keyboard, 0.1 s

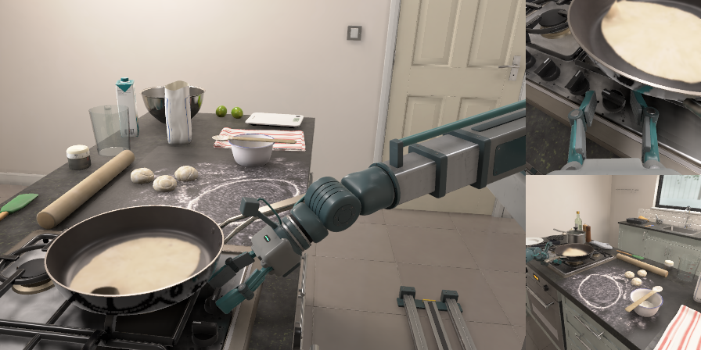R -62 435 577, -78 56 -28, -33 1 94, 50. Base. Camera 1376, 0 37 93, 100 -1 0

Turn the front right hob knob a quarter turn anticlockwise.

> d8 r10 e1 l1
